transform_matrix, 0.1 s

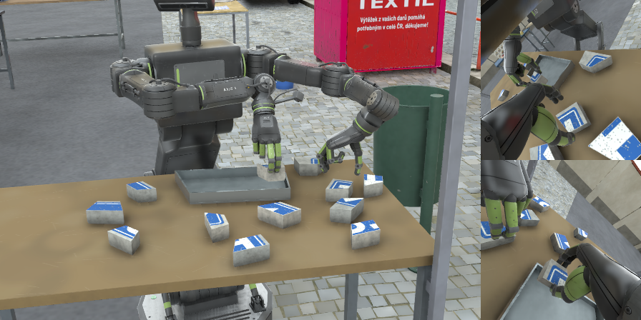R 458 100 98, 2 -1 -100, 97 -26 2, 40, tips 15 19 124, 24 74 125, 6 74 126, -10 43 56, -22 41 51. L 536 272 86, -1 0 -100, 68 74 0, 72, tips 15 -4 124, 24 -90 125, 6 -90 125, -10 -40 66, -21 -39 60. Base. Camera 1871 -469 705, -88 30 -36, 33 94 -3
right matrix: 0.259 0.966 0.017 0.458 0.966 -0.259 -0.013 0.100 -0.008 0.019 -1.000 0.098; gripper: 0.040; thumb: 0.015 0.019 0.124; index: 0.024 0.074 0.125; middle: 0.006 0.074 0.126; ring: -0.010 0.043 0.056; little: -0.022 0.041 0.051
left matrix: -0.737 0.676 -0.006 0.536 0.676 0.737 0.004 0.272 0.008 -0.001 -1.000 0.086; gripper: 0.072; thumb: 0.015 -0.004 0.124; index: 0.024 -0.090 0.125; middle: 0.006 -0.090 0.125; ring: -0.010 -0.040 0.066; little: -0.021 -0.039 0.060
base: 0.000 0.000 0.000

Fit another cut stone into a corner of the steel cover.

right matrix: 0.272 0.962 0.013 0.457 0.962 -0.272 -0.007 0.107 -0.003 0.014 -1.000 0.097; gripper: 0.026; thumb: 0.017 0.047 0.117; index: 0.022 0.060 0.122; middle: 0.005 0.059 0.121; little: -0.021 0.041 0.051
left matrix: -0.736 0.676 -0.007 0.536 0.676 0.737 0.006 0.271 0.009 0.000 -1.000 0.086; thumb: 0.015 -0.003 0.124; middle: 0.007 -0.091 0.125; little: -0.021 -0.039 0.059
